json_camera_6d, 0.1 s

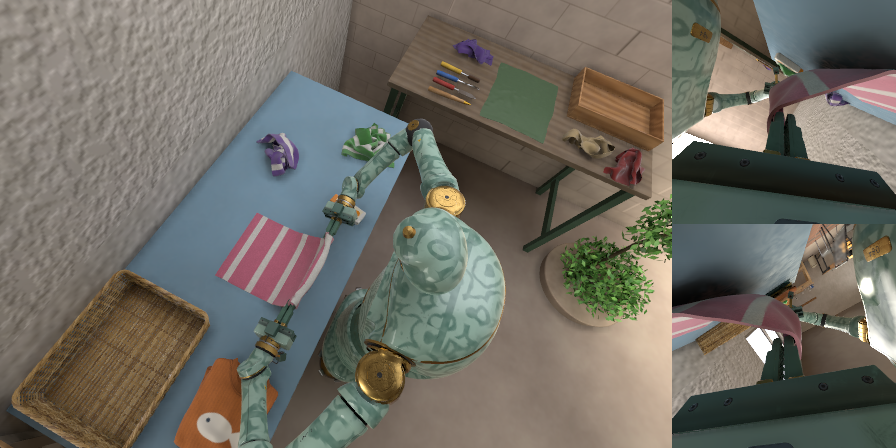R -27 44 1112, -43 84 -32, 88 31 -37, 4. L -138 249 1001, 41 -74 54, -91 -26 33, 4. Base. Camera 1148, 12 -42 -90
{"right": {"position": [-0.027, 0.044, 1.112], "rotation": [0.216, 0.440, 0.872, 0.876, 0.308, -0.372], "gripper": 0.004}, "left": {"position": [-0.138, 0.249, 1.001], "rotation": [0.104, 0.625, 0.774, -0.906, -0.261, 0.333], "gripper": 0.004}, "base": [0.000, 0.000, 0.000]}

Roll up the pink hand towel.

{"right": {"position": [-0.026, 0.044, 1.112], "rotation": [0.474, 0.512, 0.717, 0.769, 0.156, -0.620], "gripper": 0.001}, "left": {"position": [-0.138, 0.248, 1.001], "rotation": [0.377, 0.679, 0.630, -0.829, -0.056, 0.556], "gripper": 0.000}, "base": [0.000, 0.000, 0.000]}
